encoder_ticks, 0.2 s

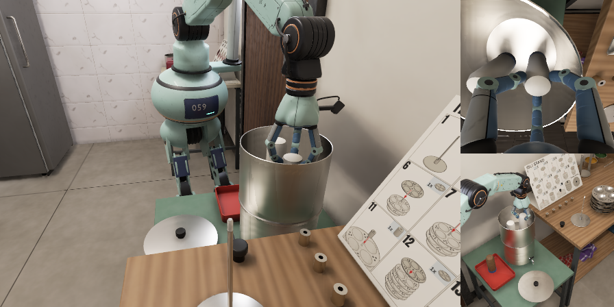R joints 0 58 53 0 62 45, 658 3 885, 0 0 -100, 72 -70 0, 42, tips 0 -29 146, 26 15 146, -25 14 146. Torso joints 291. Base. Camera 1091 -357 1179, -80 38 -46, 43 90 0
2044,2707,2652,2044,2754,2557,42,0,-29,146,26,15,146,-25,14,146,291,0,0,2048

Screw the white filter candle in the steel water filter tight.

2046,2705,2659,2048,2745,2673,27,0,-1,132,-8,-5,124,9,-5,123,291,0,0,2048
